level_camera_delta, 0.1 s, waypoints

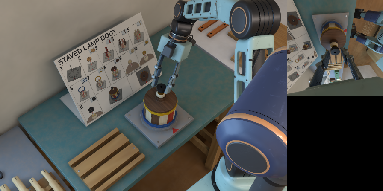R 77 1010 851, -25 91 -33, 80 0 -60, 45. Base. Camera 2028, 1 78 62, 100 -1 0

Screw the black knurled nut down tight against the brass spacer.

R499502497541473477500 B500500500
